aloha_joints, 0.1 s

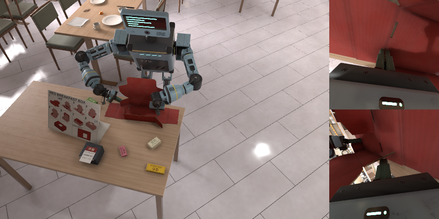R joints 98 67 -94 109 134 -43 -172, 436 -192 36, -1 83 -56, -1 -56 -83, 0. L joints 108 25 -91 88 91 -89 -115, 489 101 17, -23 -1 -97, 3 -100 0, 3. Torso joints 371. Base. Camera 1657 312 1410, -65 -9 -76, -13 99 0
[1.882, 0.432, -1.589, 1.543, 1.595, -1.559, -2.001, 0.03, 1.710, 1.167, -1.638, 1.895, 2.346, -0.756, -2.994, 0.00, 0.371, 0.000, 0.000, 0.000]

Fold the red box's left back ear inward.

[1.866, 0.428, -1.599, 1.535, 1.586, -1.545, -2.001, 0.03, 1.654, 1.060, -1.532, 1.807, 2.279, -0.784, -2.913, 0.00, 0.371, 0.000, 0.000, 0.000]
